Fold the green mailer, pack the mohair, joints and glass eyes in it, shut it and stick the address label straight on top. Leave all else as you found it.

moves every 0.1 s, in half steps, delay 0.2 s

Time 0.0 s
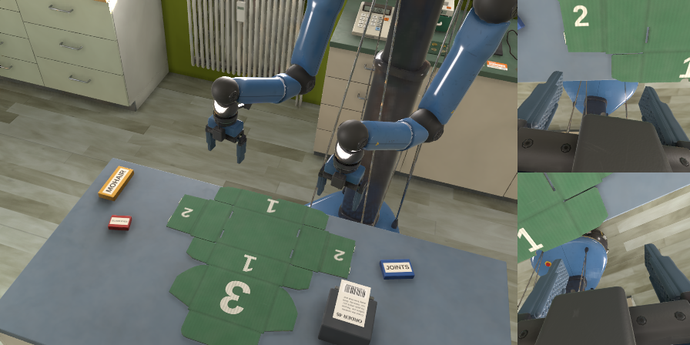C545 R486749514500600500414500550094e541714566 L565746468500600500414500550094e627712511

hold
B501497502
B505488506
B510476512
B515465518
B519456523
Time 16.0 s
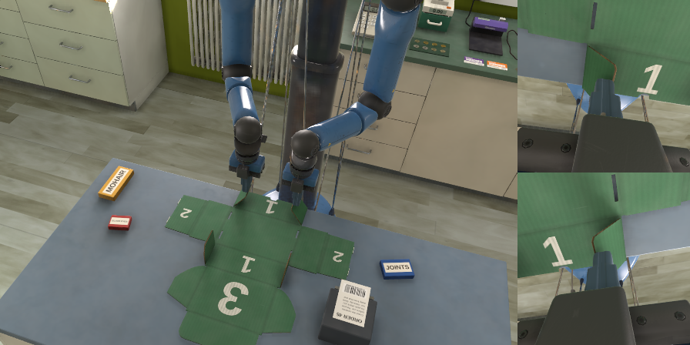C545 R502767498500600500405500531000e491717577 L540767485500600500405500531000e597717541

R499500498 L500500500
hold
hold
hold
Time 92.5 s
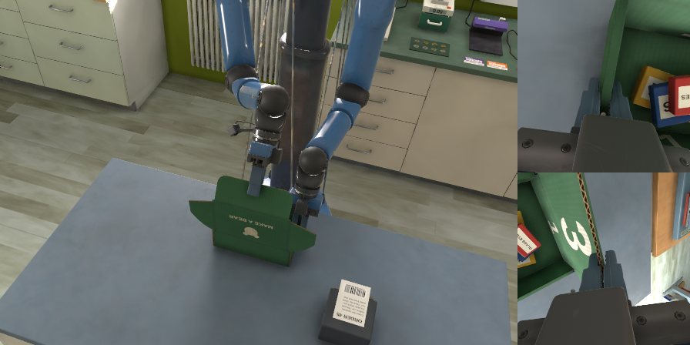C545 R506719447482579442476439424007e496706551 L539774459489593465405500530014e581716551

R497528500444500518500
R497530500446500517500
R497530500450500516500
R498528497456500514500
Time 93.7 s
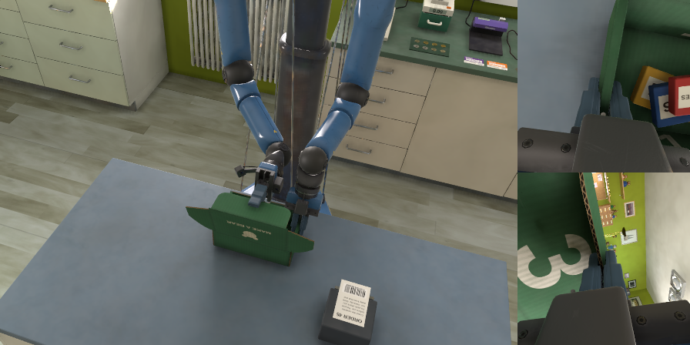C545 R506731446469489405503401511006e493714571 L539774459489593465405500530014e581716551

hold
R497502500500500500523 L500498500499500498523
hold
hold
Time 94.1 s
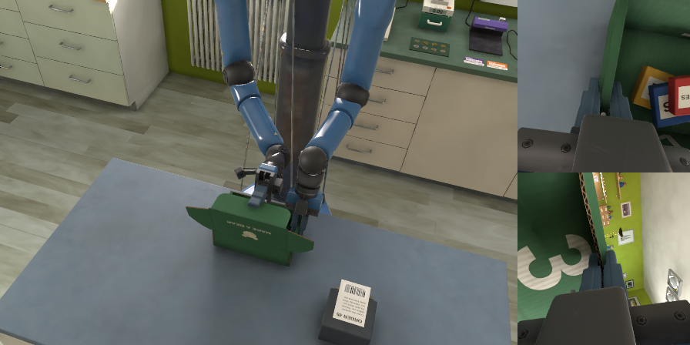C545 R506732446470488406504401512006e493714571 L539774459489593465405500530014e581716551

hold
L500500500
hold
R504492509
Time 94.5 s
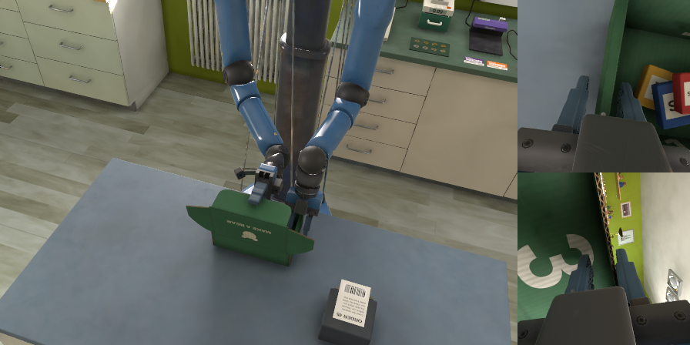C545 R506732446470488406504401512030e493714571 L539774459489593465405500530037e581716551

R510472527
R516456550 L501486504
R523452572 L504458516
R506470580507496493524 L509436526
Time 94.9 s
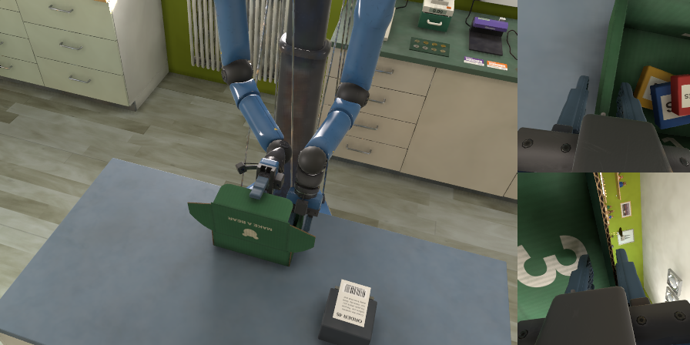C545 R507728450469488406504401511030e492715574 L539774459489593465405500530037e581716551

R464498573522488479500 L510430527
R437516563532484472500 L508442519500504503517
R442516549529486475500 L509462499496516505500
R455514537522488479500 L511480485497524507500
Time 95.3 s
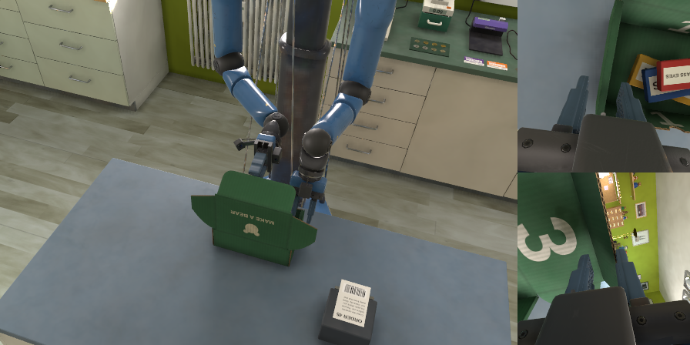C545 R504724466475502403493400499029e484717591 L541761464489593464405500531037e583717555

R461514531520490480500 L515488479496526508500
R462514532520492480500 L516486478496526508500
R463512534520490480500 L516484481496526508500
R461514538522490482500 L514484482496526508500
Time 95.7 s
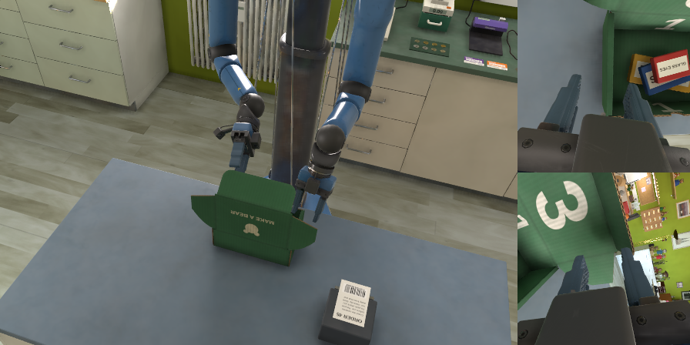C545 R494727475485523404478404481049e478716606 L544756461477591465412496547054e584717556

R461512538522490482500 L514484482496526508500
R462512532520490480500 L514484482496528508500
R464512526520490480500 L516486484496528508500
R468512521520490480500 L516486481494526509500
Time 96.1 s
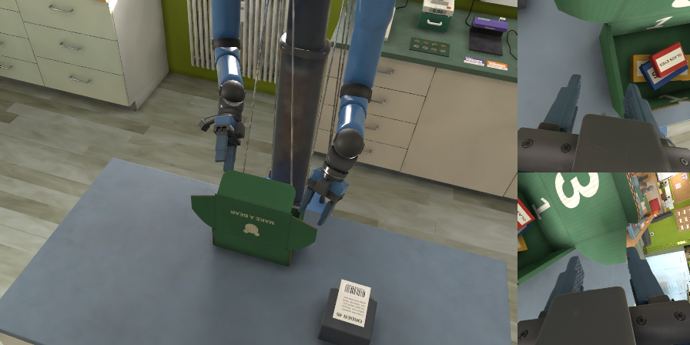C545 R485730483497539408467413464054e480714616 L547752457465588468423493564054e584717553

R470512519520490480500 L516484481496526508500
R468514511524488478500 L518482480496530508500
R460516489532484472500 L521476475494540512500
R455520465539480465500 L524474468492550516500
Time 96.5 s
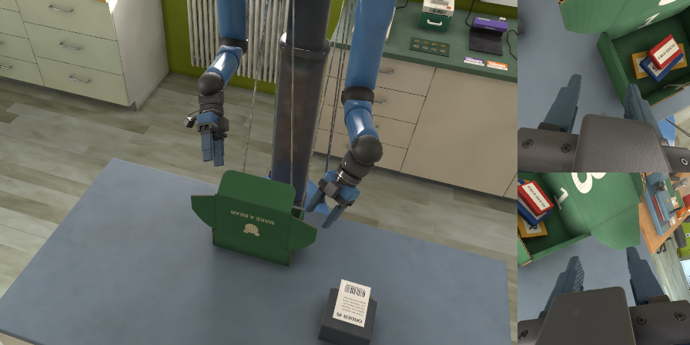C545 R478733488510553416458425448054e487714616 L550749453453584474439491579054e585716548

R458520444542478462500 L522476459492554516500
R461518435542478462500 L516478454492554516500
R461516435543480464500 L508480453492554516500
R462512441542482465500 L501482453492550516500
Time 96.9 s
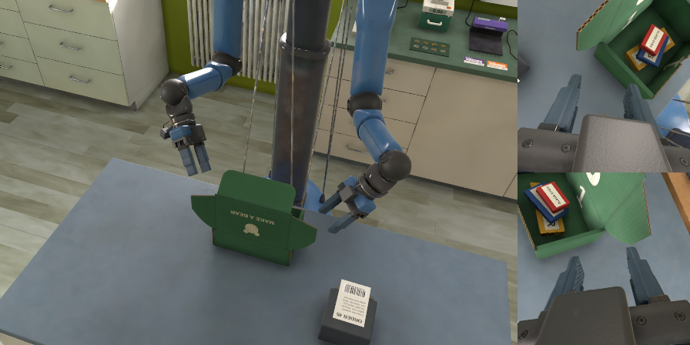C545 R468737479538567436452455425054e482717591 L555743446437577490473491596054e587713533

R465508448537482469500 L496486456492544513500
R470508455532484472500 L495492459493540510500
R479506468523490481500 L495494469494530509500
R491502487511496492500 L498496487
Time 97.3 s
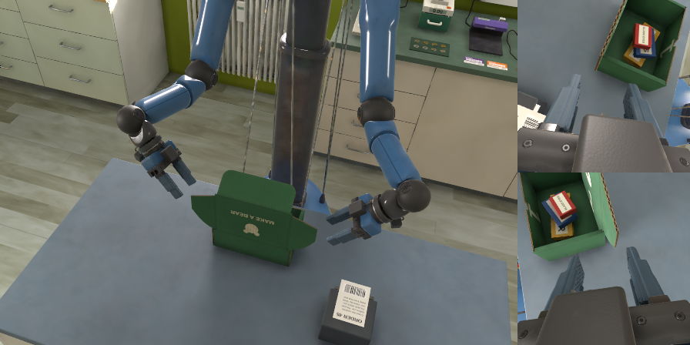C545 R461739466563569464457492410054e465709560 L555740436428569510510496599054e590703512

hold
hold
hold
R500500500 L500500500500500500500
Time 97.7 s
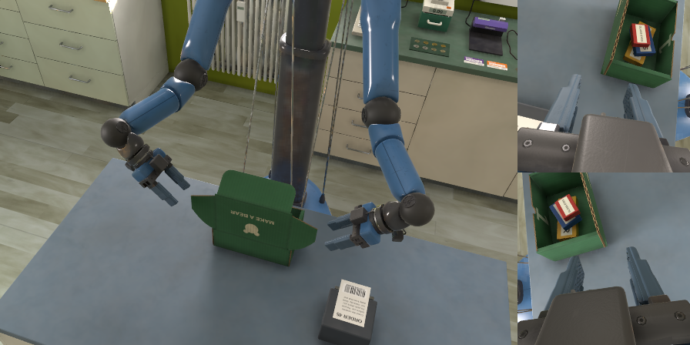C545 R458740463568567471460502408054e458702549 L555740432427567516520498598054e591697503

R505504496500500500496 L496502501500500500497
R529508489496500501500 L473506510494500502500
R554510483490498503500 L449512522490498503500
R557508484 L445510522
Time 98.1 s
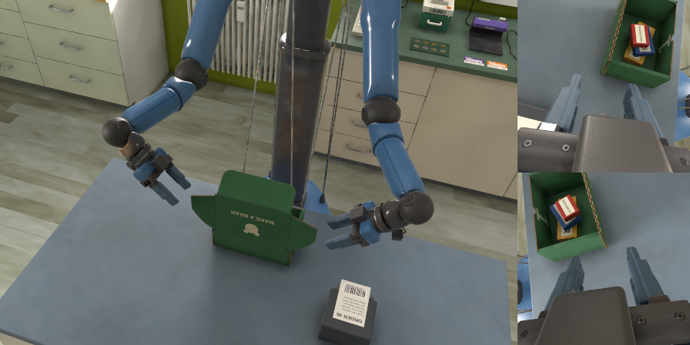C545 R460740463568567471460501408054e459702550 L554740433427567515520499598054e591697503

R547506486497500502460 L453506517
R526504491500500500460 L473504507498500501460
R508502494500500500464 L491502501498500501460
L499500498500500500463
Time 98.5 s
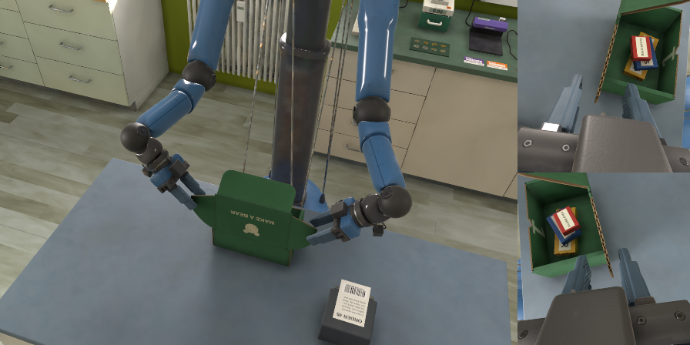C545 R471742459567567468461496408029e464704551 L543742437427567512519503598044e586702509

hold
hold
R501500504500504500500 L502500503500496500500
R505502511499526498500 L503500510500476500500
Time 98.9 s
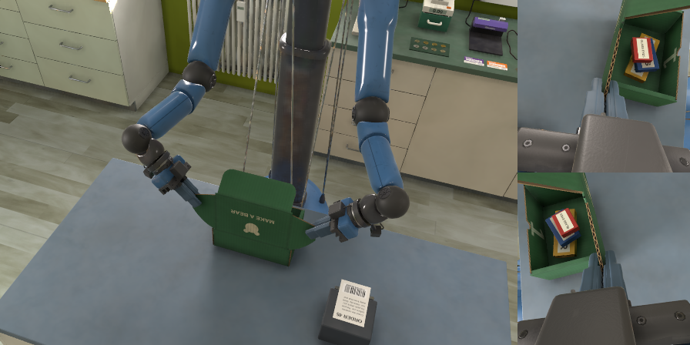C545 R471742459567567468461496408006e464704550 L543742437427567512519504598007e586702510

R510502517499548498500 L502502520500454500500
R515502524498556501500 L501502529498444501500
R519504523498558501500 L498502531498440501500
R524504520498560501500 L491502529498440501500
